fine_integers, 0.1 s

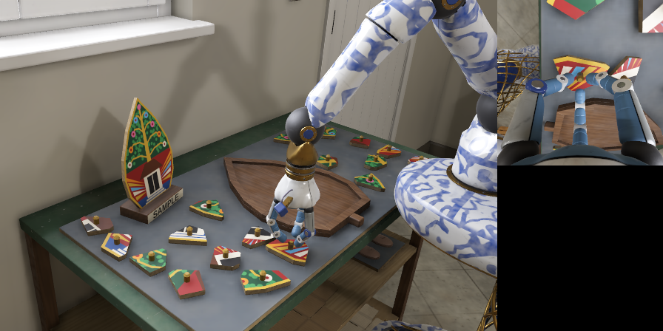R 315 363 55, 0 0 -100, 97 -26 0, 22, tips 0 -19 147, 17 9 146, -16 9 146. Base. Camera -149 1094 653, 56 -69 -45, -75 -65 6
31454,36278,5521,24903,19086,-39,2220,0,-1933,14682,1661,941,14628,-1644,930,14638,0,0,0

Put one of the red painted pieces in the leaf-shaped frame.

31444,36276,3966,24931,19078,-49,1677,0,-1483,14682,1361,791,14628,-1344,780,14638,16,-10,1
